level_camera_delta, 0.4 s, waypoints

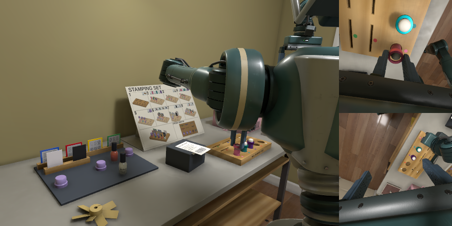R 465 35 855, 0 100 0, -100 0 9, 110. L 295 340 895, 0 100 0, 71 0 -71, 30. Base. Camera 414, 1 24 97, 100 -5 0

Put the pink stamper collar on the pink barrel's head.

R500500500 L500507500500500500489 B500500500
